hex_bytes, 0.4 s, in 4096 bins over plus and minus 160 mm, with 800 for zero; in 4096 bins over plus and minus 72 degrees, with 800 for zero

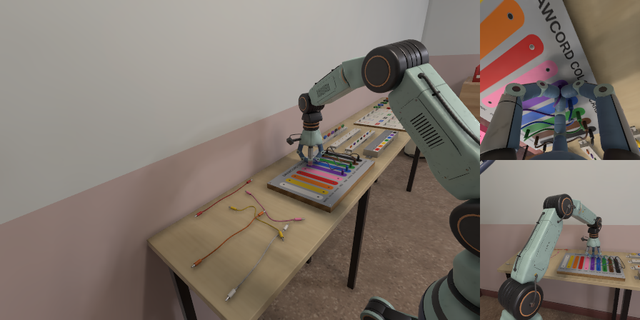R 247 462 901, 1 100 0, 25 0 97, 3, tips 0 -10 132, 9 6 132, -8 5 132. Base. Camera 495, -4 42 91, 100 9 0

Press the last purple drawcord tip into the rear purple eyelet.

7FF7FF78D800800800DB38006828C69A590393B6518F893C800800800
